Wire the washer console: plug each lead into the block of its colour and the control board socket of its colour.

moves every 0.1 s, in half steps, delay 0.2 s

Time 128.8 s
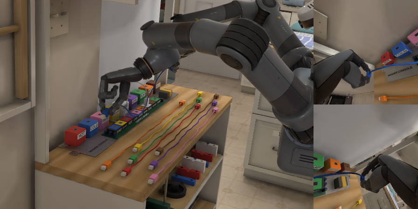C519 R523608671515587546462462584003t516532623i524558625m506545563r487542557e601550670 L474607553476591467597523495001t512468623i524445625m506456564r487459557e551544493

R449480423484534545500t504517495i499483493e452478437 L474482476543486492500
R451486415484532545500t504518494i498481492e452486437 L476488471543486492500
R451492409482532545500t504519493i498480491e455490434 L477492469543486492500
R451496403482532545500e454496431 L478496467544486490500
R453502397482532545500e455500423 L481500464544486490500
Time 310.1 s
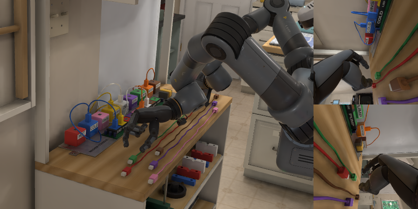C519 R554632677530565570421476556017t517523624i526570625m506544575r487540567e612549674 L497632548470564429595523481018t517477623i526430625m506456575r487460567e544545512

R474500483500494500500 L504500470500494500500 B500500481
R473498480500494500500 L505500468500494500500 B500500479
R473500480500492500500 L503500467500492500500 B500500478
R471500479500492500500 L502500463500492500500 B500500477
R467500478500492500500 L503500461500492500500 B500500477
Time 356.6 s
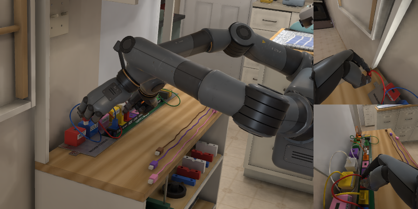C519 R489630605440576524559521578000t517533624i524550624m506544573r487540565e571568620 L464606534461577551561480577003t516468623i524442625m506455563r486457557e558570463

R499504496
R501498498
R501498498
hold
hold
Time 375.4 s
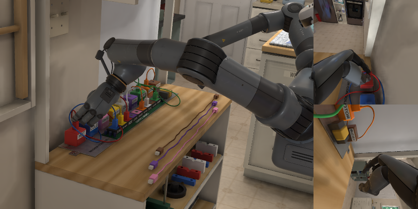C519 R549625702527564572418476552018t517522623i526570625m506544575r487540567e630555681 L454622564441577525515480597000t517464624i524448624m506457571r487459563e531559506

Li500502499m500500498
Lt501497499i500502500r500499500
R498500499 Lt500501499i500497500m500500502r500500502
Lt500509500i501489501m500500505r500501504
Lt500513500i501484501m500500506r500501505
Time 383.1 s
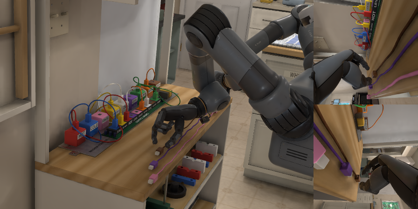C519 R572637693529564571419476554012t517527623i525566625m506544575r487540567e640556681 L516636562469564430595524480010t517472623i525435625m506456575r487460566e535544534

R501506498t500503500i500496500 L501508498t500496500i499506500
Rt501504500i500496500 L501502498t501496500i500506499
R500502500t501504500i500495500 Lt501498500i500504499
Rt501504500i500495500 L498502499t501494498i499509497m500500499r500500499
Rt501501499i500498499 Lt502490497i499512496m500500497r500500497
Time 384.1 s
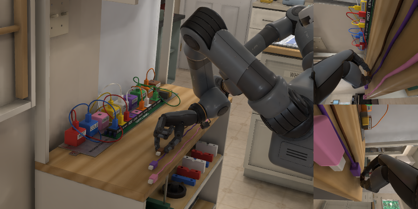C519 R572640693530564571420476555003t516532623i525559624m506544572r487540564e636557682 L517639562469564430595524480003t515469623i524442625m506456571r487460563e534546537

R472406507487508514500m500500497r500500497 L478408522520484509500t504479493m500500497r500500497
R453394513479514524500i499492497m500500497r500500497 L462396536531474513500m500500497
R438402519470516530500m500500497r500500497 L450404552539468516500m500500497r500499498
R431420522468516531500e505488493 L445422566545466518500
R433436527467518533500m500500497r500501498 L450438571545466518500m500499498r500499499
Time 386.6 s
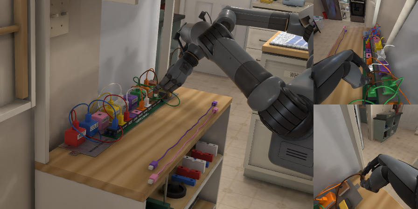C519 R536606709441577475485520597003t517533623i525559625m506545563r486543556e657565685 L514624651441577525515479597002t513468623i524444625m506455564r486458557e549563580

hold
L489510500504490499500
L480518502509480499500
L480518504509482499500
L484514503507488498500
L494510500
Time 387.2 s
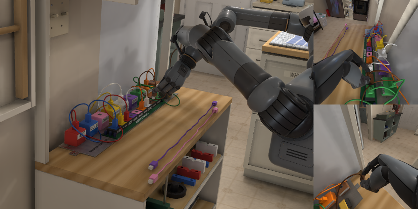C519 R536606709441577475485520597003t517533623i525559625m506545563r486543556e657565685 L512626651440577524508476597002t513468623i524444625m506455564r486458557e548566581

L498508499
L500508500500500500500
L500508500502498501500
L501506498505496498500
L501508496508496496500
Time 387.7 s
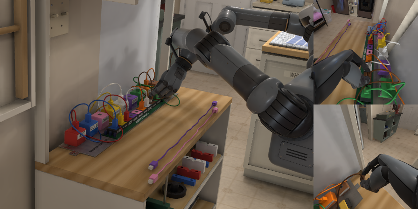C519 R536606709441577475485520597003t517533623i525559625m506545563r486543556e657565685 L509629651439576522502473596002t513468623i524444625m506455564r486458557e548569582

Rt501508498m500500501 L498510499503498499500
L496510505497498501500
L497510503501498498500
L496512499506498496500
L497508497
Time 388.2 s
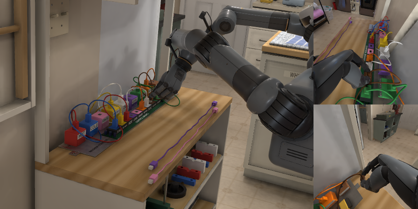C519 R537606709441577475485520597003t516533623i525559625m506545563r486543556e657565685 L509630651439576523499471596002t513468623i524444625m506455564r486458557e547570582

L500502500498500499500
L501500503496502501500
hold
hold
L498502499
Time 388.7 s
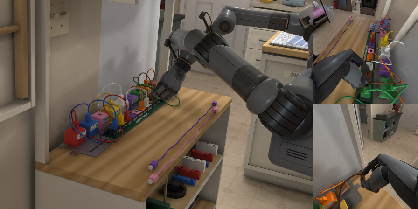C519 R537606709441577475485520597003t516533623i525559625m506545564r486543556e657565685 L510630651440576523498469595002t513468623i524444625m506455564r486458557e546570582

Lt505484495i499515493
L500500500t502495499i500505498
Lt500501500i500499500
L500498500497506501500t500501500i500499500
L500496500493512502500t500502500i500499500
L500490500490514503500t500502500i500498500
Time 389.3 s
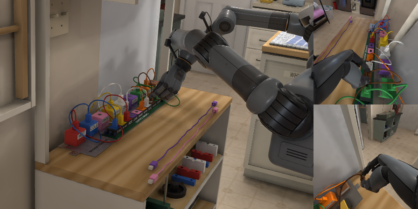C519 R536606709441577475485520597003t516533623i525559625m506545564r486543556e657565685 L510630651440576523499470595004t513469623i524443625m506455564r486458557e547570582

L499484502489516502500t500504500i500497500
L497482501490516503500
L497482501492514504500t501500500i500497500m500500501r500500501
L499488502495508502500t502498500i500497500m500501505r500501505
Lt503498501m500502507r500502506
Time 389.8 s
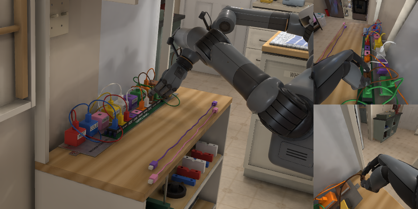C519 R536606709441577475485520597003t516533623i525559625m506545564r486543556e657565685 L509627651441577525513478597010t512473623i525439625m506455564r486458557e548566581

L500500500t503499501m500501507r500502507
Lm500500506r500501505
Lt502496500i500504500m500499504r500500504
L499500497t501493500i499506500
Li500506500
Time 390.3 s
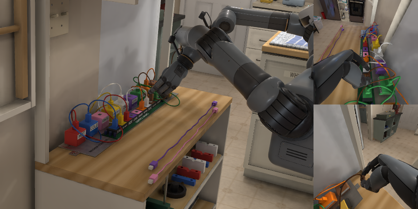C519 R536606709441577475485520597003t516533623i525559625m506545564r486543556e657565685 L509626652441577525516480597008t516472624i525436625m506457572r487460565e548566581

L498500499t500498499i500502499
Lt500492497i499509497m500500499r500500499
Lt500498500i500502500m500500501r500501500
Lt501493498i500507498m500500499r500500499
Lt502485495i499514494m500500497r500500497
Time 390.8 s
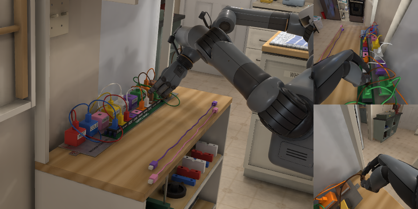C519 R536606709441577475485520597003t516533623i525559625m506545564r486543556e657565685 L509626652441577525516480597000t517463623i524446624m506456574r487460566e548566581

Lt503479491i499520490
Lt502482493i499517492m500500497r500500497
Lt501488496i499512495m500500497r500500497
Lt501494498i500506497m500500497
Lt501498500i500503499m500500497r500500497
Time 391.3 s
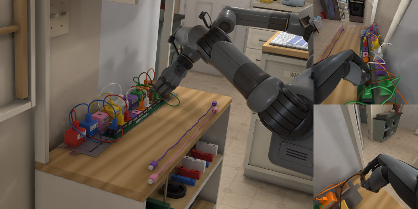C519 R536606709441577475485520597003t516533623i525559625m506545564r486543556e657565685 L509626652441577525516480597000t517460622i524448624m506456571r487460563e548566581

Lt501500500i500501499m500500497
Lt501499500r500499499
Li500502500
L500502500t501497499i500504499
L502506501t501495499i499507498m500500499r500499499
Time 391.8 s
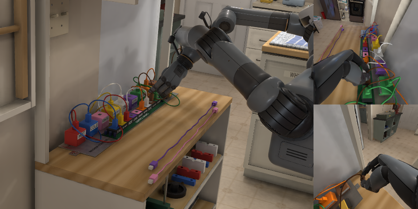C519 R536606709441577475485520597003t516533623i525559625m506545564r486543556e657565685 L509626652441577525516480597000t516460622i524446624m506456566r487459560e548566581

L502508501t501495499i500505498m500499498r500499498
L500508500t501500500i500501500m500500499
L498510499m500500502r500500501
L498514499i500499500m500501504r500501503
L497518501m500500504r500501504
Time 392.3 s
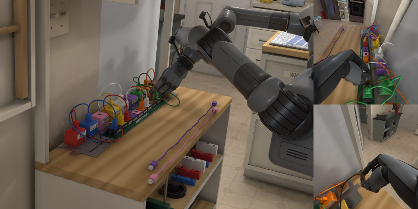C519 R537606709441577475485520597003t516533623i525559625m506545564r486543556e657565685 L509627652441577526516480597000t517461623i524448624m506456566r487458558e548566581

L497522503t500499500m500500503r500501503
L497526503t500496499i500502500
L497530503499502497500t500492498i499505499m500500499r500500499
L499530502t501489497i500507498m500500497r500500497
L502528501t501491497i500505498
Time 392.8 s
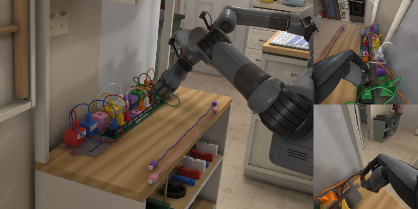C519 R537606709441577475485520597003t516533623i525559625m506545564r486543556e657565685 L509628651440576525515480597000t517463623i524449623m506456570r487459562e548567582

L504526499t501492498i500501500m500500497r500499497
L506526500t500493498i500499500
L507526505t500494499i500498501m500500499r500499500
L508526507i500497501m500500502r500500502
L507518505t500495499m500500503r500501503
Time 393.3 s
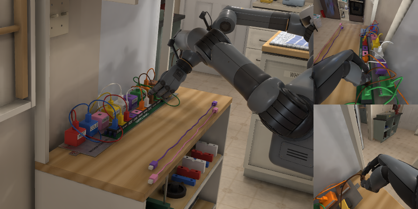C519 R537606709441577475485520597003t516533623i525559625m506545564r486543556e657565685 L508629651440575526515479597000t517465624i524451623m506456566r487458558e547568582

L506504502t500496499i500497501m500500504r500501503
L506500502r500501503
Lt500497499i500497501m500500502
L504502499m500500502r500500502
hold
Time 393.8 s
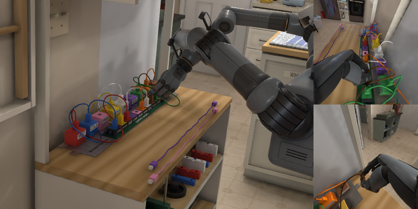C519 R536606709441577475485520597003t516533623i525559625m506545564r486543556e657565685 L509629652441576526516480597000t517463624i524448624m506456570r487459563e548567582

hold
L504500499t500499500i500498501m500500501r500500501
L504498499t500503500i501494501m500500502r500500502
L505498498t500507500i501490501m500500503r500500502
L505496498t500508500i501491500r500500502e504490499
L503496497
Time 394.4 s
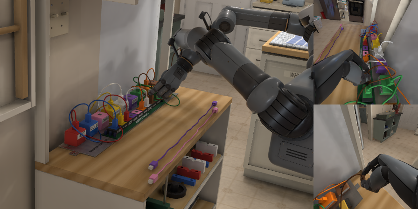C519 R536606709441577475485520597003t516533623i525559625m506545564r486543556e657565685 L509628652441577526516480597000t517464624i524443625m506456573r487459565e548567582

hold
hold
Rt503507498i499491497
Lt500498500
L501500503t500494500i500504500
hold
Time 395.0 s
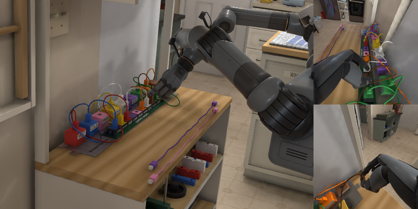C519 R536606709441577475485520597003t516533623i525559625m506545564r486543556e657565685 L510628651441577526516480597009t517471624i525436625m506456575r487459567e548566581

L501500503t500495500i500504500
Lt500496500i500504500
Li500504500
Lt500497499i500503499
Lt501489496i499510496m500500498r500500498
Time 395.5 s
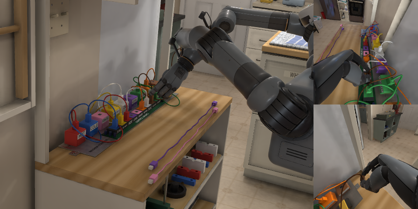C519 R536606709441577475485520597003t516532623i525559625m506545564r486543556e657565685 L510628652441577525516480597000t517464624i525441625m506456575r487459567e548566582

Lt500497499i500503499m500501500r500501500
Lt500492497i499508497m500500498r500500498
Lt500497499i499504499m500500498r500500498
hold
Lm500500498
Lr500500499
L498500499
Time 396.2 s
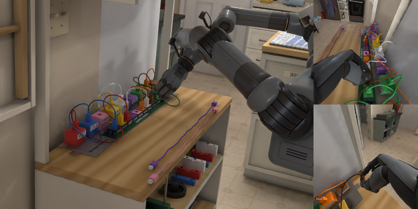C519 R536606709441577475485520597003t516532623i525559625m506545564r486543556e657565685 L510628652441577525516480597000t517459622i524445624m506456572r487460564e548566582

L496502501
hold
L500504500m500500499r500500499
L500508500
L500512500
L497516501
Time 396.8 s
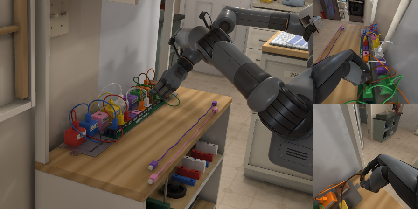C519 R537606709441577475485520597003t516532623i525559625m506545564r486543556e657565685 L509628652441577526516480597000t517460622i524445624m506456570r487459563e548566582

L497522503
L496524501
L496526501
L496528499
L500530500
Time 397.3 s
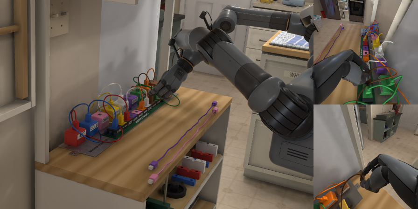C519 R537606709441577475485520597003t516532623i525559625m506545564r486543556e657565685 L509629651440576526516479597000t516461623i524447623m506456570r487460562e548567582

L501530503
L502528505
L502528507m500500501
L500522506
L501508504
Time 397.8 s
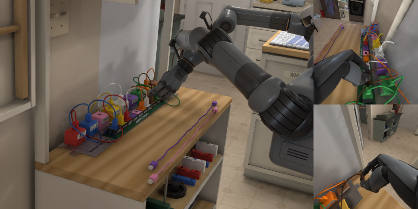C519 R537606709441577475485520597003t516532623i525559625m506545564r486543556e657565685 L509629651440575526516479597000t516462623i524448623m506456570r487460562e548567582

Rt501508498i499492497 L499500504
L499500504
L499502502
hold
hold
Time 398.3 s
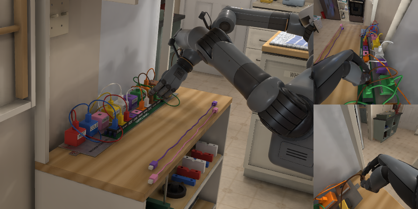C519 R536606709441577475485520597003t516532623i525559624m506545564r486543556e657565685 L509628652441577525516480597000t516461623i524446624m506456571r487460562e548567582

Lt502497499i500501499r500500501
Lt501505501i500495501m500500501r500500502
Lt501513501i501487501m500500503r500500504
Lt501517501i502485501m500500504r500500504
hold
hold
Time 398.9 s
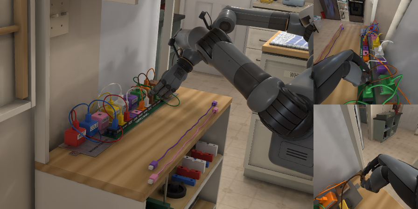C519 R537606709441577475485520597003t515532623i525559624m506545564r486543556e657565685 L509629652441577526516480597000t517465623i525441624m506456572r487460564e548567582

hold
hold
hold
L501498498
L503496499
L503492499
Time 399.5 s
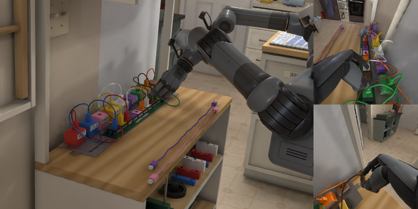C519 R536606709441577475485520597003t515532623i525559624m506545564r486543556e657565685 L509629652441577525516480597018t517478623i526430625m506456575r487460567e548567582

L506490494
L519486483
R493496491500506500500 L528480463
R475490474500516500500 L533472437
R458488458500526500500e444468491 L528470412493504495500
